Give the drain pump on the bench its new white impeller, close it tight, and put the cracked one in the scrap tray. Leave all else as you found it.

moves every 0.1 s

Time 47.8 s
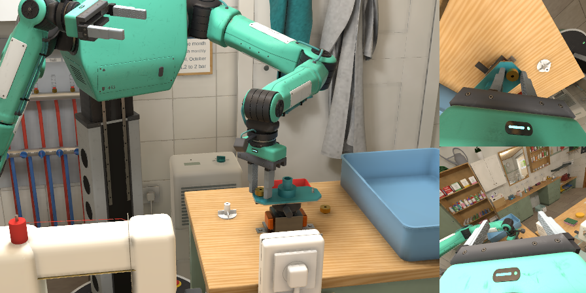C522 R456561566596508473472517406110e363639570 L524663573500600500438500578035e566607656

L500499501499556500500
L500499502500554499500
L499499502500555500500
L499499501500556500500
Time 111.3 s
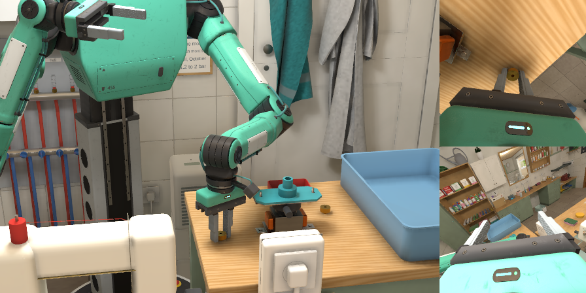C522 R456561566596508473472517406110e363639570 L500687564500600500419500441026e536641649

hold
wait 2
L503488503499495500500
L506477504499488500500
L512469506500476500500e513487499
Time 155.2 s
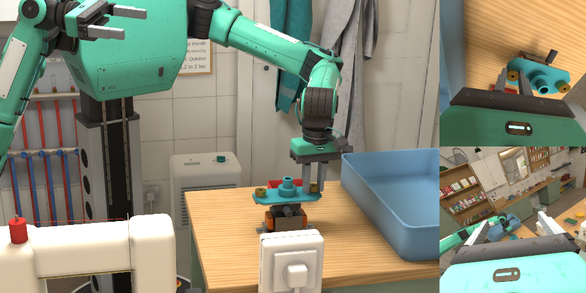C522 R457561566596508473472517406110e363639570 L556663578500600501401500484025e573610669

L500499499499555500500
L500499499499555500500
L500499499499556500500
L500499499499555500500
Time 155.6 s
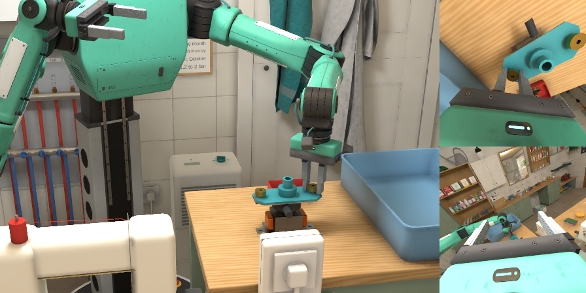C522 R457561566596508473472517406110e363639570 L556663578500600501422499562025e573607669

L500499499499555500500
L500499499499555500500
L500499499498555500500
L500499499498555500500
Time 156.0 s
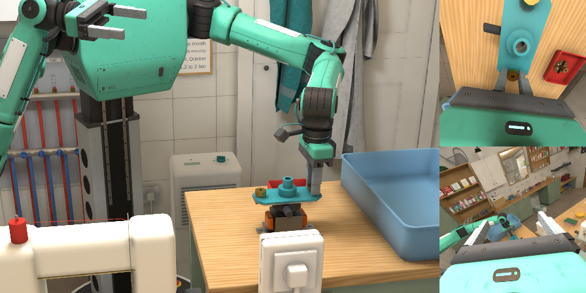C522 R457561566596508473472517406110e363639570 L556663578500600501483499599025e574604669

L500499499498555500500
L500499499498556500500
L500499498499555500500
L500499498499556499500
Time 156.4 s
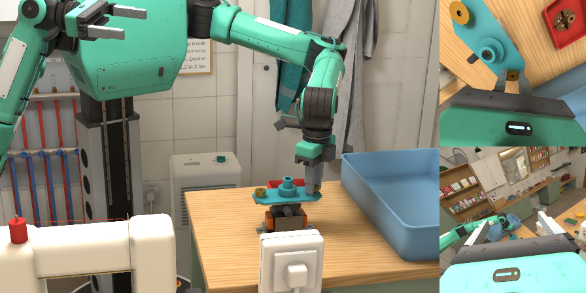C522 R457561566596508473472517406110e363639570 L556663578500600501569499572025e575602669

L500499498498556499500
L500499499498552500500
L500499499499532500500
L500499499499512500500
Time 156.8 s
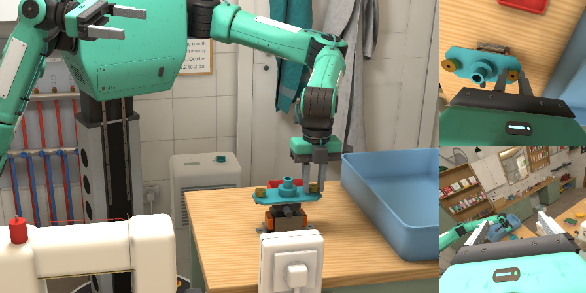C522 R457561566596508473472517406110e363639570 L556663578500600500599500512025e575600669

hold
hold
L500499501500500500500
hold
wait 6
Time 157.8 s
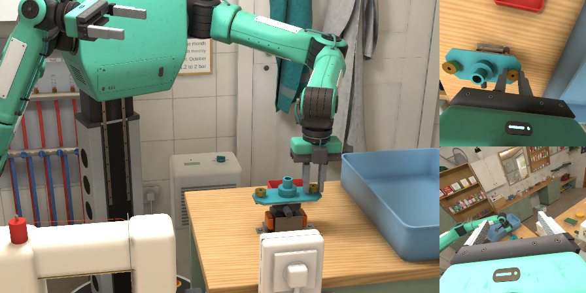C522 R457561566596508473472517406110e363639570 L556663578500600500600500509024e575600669

L500499501500496500511
L500499501500477500500
L499499500500457500500
L499499500500447500500
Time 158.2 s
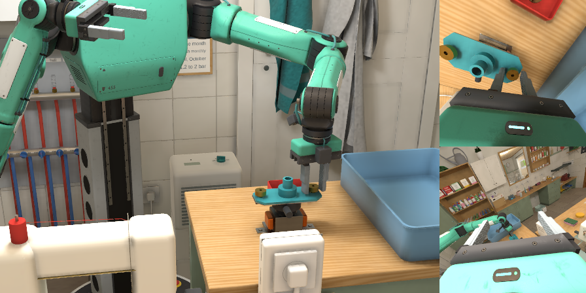C522 R457561566596508473472517406110e363639570 L556663577500600500591500542035e575601669

L499499501500446501500
L499499502500446501500
L500499502500446500500
L500499501500445500500
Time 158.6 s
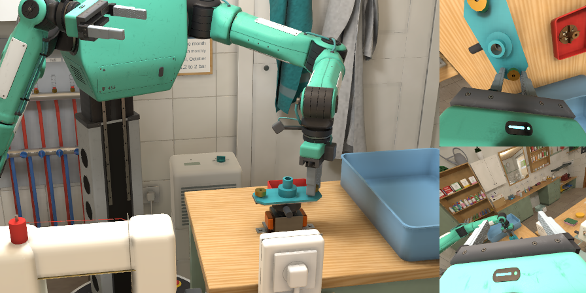C522 R457561566596508473472517406110e363639570 L556663578500600500531500595035e575603669

L499499501500446500500
L499499501500446501500
L499499501500446501500
L500499501500446500500
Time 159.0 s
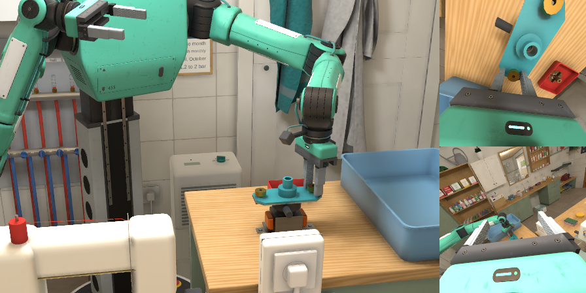C522 R457561566596508473472517406110e363639570 L556663578500600500461500592035e574605669

L500500502501446500500
L500500502500446500500
L500499501500446500500
L499499501500446501500
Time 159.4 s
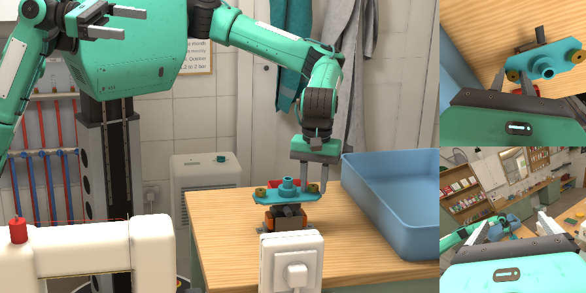C522 R457561566596508473472517406110e363639570 L556663578500600500406500535035e573608669

L499499501500445501500
L500499501500446500500
L500498501500446500500
L499499501501446500500
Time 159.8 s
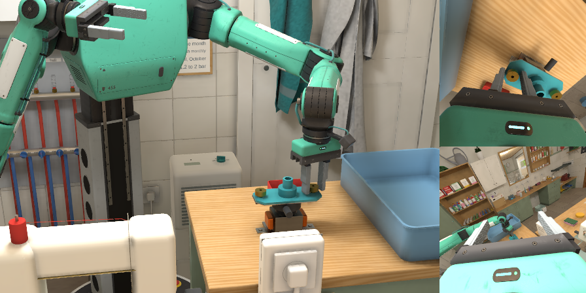C522 R457561566596508473472517406110e363639570 L556663578500600500416500445035e572611670

L499499501501447500500
L499499501500446500500
L499500501500445500500e494513499
L500500501500446501500
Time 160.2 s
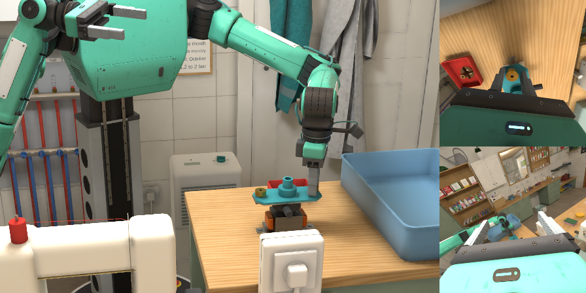C522 R457561566596508473472517406110e363639570 L556663578500600500483500401035e571615669

L500499501500447501500
L500499501500446500500
L499499502501446500500
L499499501500445501500
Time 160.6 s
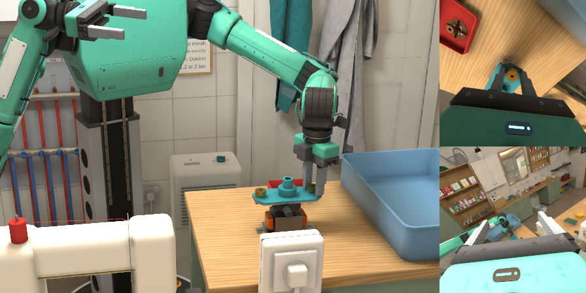C522 R457561566596508473472517406110e363639570 L556663578500600500560500420035e569620670

L500499501500450500500
L500500501500468500500
L500499501500489500500
hold
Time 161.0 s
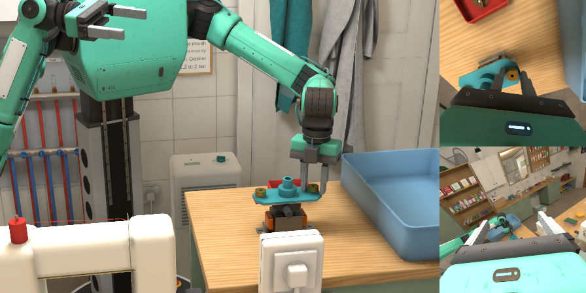C522 R457561566596508473472517406110e363639570 L556663578500600499591500458035e567622669

hold
L499499501500524500465
L499499501500547500500
L500498501499554499500
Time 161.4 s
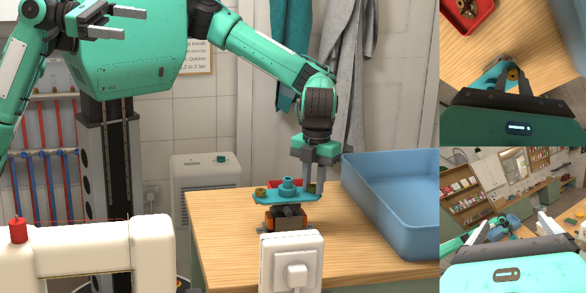C522 R457561566596508473472517406110e363639570 L555664578499600500571501430024e568620669

L500498501499555499500
L500498501499556499500
L500498500499556499500
L500498500499555499500
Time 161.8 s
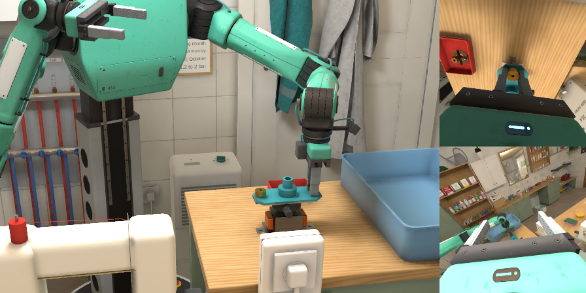C522 R457561566596508473472517406110e363639570 L555664578499600501495501400024e571616670

L501499500499555499500
L501499500499555499500
L500499500498555499500
L500499500498555500500
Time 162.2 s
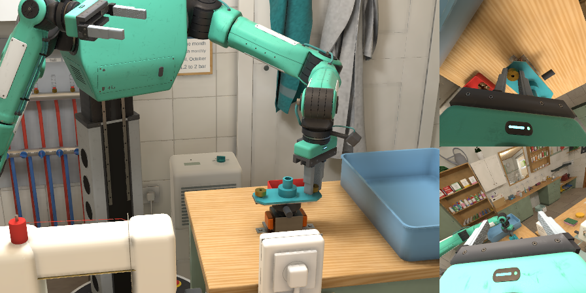C522 R456561566596508473472517406110e363639570 L555664578500600501423501436024e572612669

L500499499499556500500
L500499499499555500500
L500499499498556500500
L500499499498555500500
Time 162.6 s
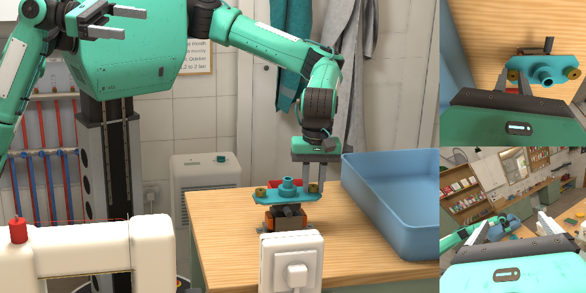C522 R457561566596508473472517406110e363639570 L556664578500600501401500515024e573608669

L499499499499555500500
L499499499499555500500
L499499499499555500500
L499499499499554500500
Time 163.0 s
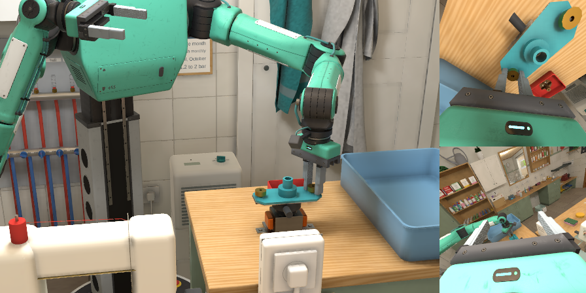C522 R457561566596508473472517406110e363639570 L556664578501600501444499583024e574605669

L499499500499555500500
L499499500499556500500
L498499500499555500500
L498499500499555500500
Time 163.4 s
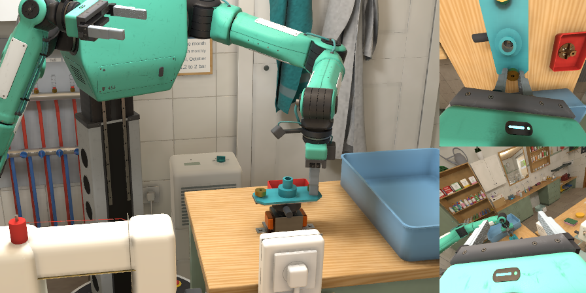C522 R457561566596508473472517406110e363639570 L556664578501600501524499597024e575603669

L498499500499555500500
L498499500499556501500
L498499500499555501500
L498499500499555500500
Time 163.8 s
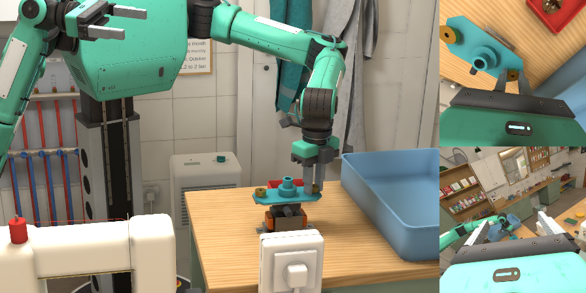C522 R457561566596508473472517406110e363639570 L556664578501600501588499548024e575600669

L499499501499552500500
L499499501499532501500
L499499501499511501500
hold
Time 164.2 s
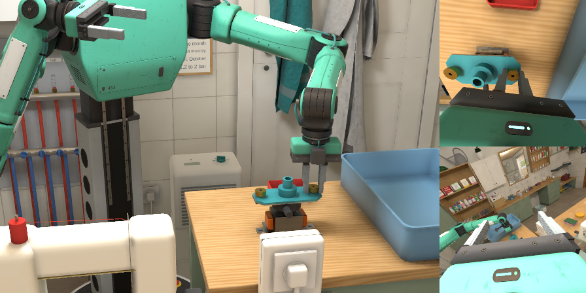C522 R457561566596508473472517406110e363639570 L556664578501600500600499500024e575599669

hold
L499499501499477501511
L499499501499453501500
L499499501500445501500
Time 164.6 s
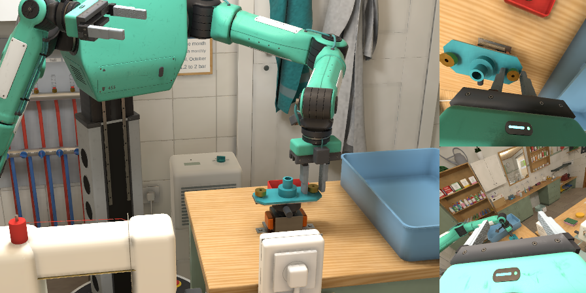C522 R457561566596508473472517406110e363639570 L556664578500600500597500524033e575600669

L500499501500446501500
L500499501500445500500
L500499501500444500500
L499499501500445501500
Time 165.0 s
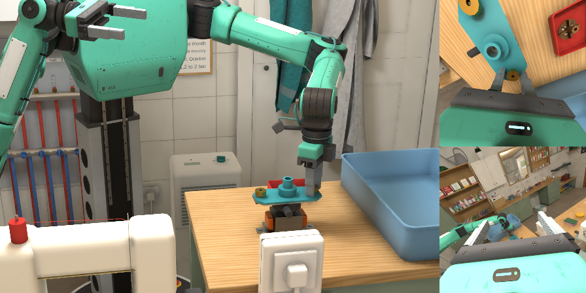C522 R457561566596508473472517406110e363639570 L556664578501600500539500592035e575602669

L499499501500445501500
L500499501500445500500
L500499501500444500500
L499499501500445501500
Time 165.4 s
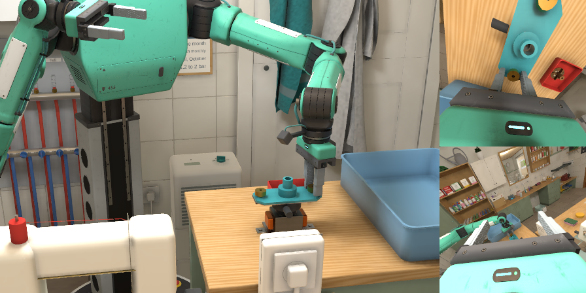C522 R457561566596508473472517406110e363639570 L556664578501600500458500591035e574605669

L499499501500445501500
L500500502501444500500
L500500502501445500500
L500499501500444500500
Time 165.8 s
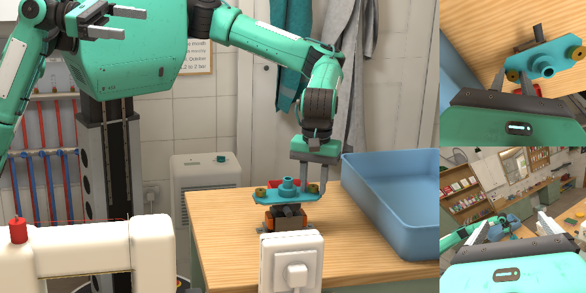C522 R457561566596508473472517406110e363639570 L556664578500600501404500529035e573607669

L500499501500445500500
L499499501500444500500
L499499501500445500500
L499499501500445501500
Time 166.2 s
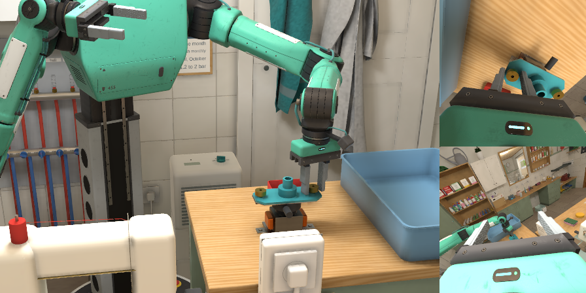C522 R457561566596508473472517406110e363639570 L556664578500600500409500458035e573611669

L500499501500449501500e495511498
L500499501500468500500
L499499501500489500500
hold
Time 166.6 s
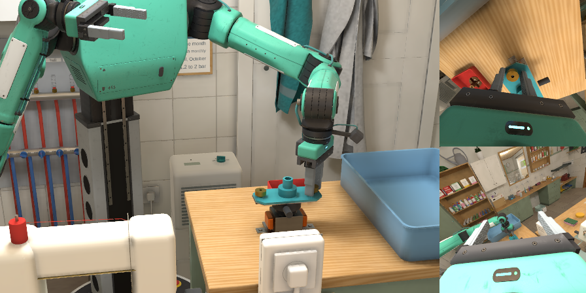C522 R457561566596508473472517406110e363639570 L556664578499600500449500414035e572614670

hold
L500499501500524499465
L500499501500546499500
L500499501500554500500
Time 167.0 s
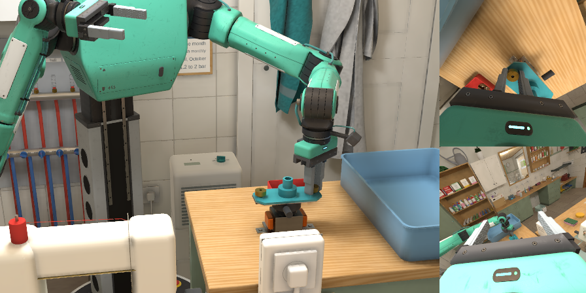C522 R457561566596508473472517406110e363639570 L556664578500600501423500436024e572612669

L499499501500555500500
L499499501499554500500
L499499501499554500500
L499499501499554499500
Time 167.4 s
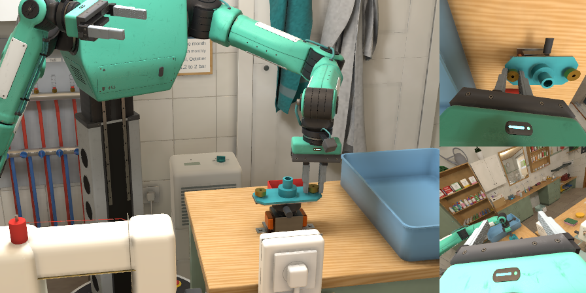C522 R457561566596508473472517406110e363639570 L556664578500600501401500514024e573608669

L500499501499554499500
L500499501499555499500
L500499501499555499500
L500499500499554499500
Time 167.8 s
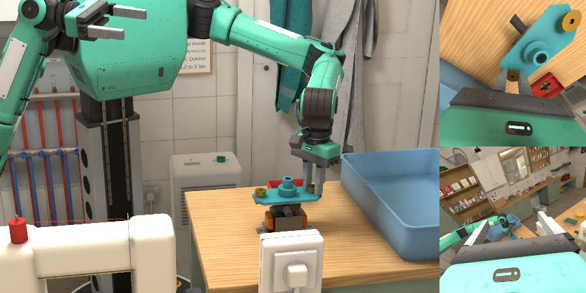C522 R457561566596508473472517406110e363639570 L556664578500600501443499582024e574605669

L500499500499555499500
L500499500499555499500
L500499500499554499500
L500499500499548500500
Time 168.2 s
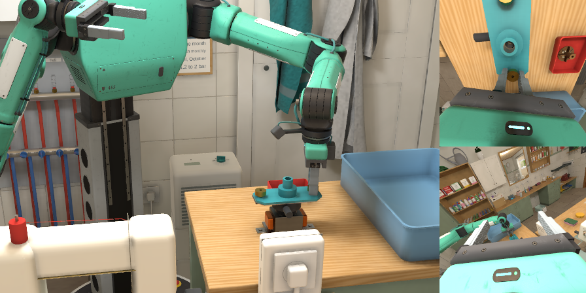C522 R457561566596508473472517406110e363639570 L556664578501600501519499598024e575603669

L500499500499542500500
L499499500499534500500
L499499500499527500500
L499499500499516500500
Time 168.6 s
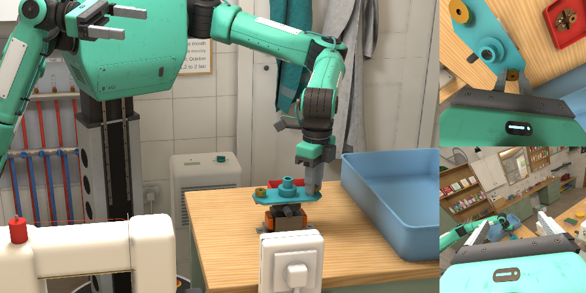C522 R457561566596508473472517406110e363639570 L556664578500600500564500577026e575602669

L499499501500507500500
hold
hold
L499499500499513500500
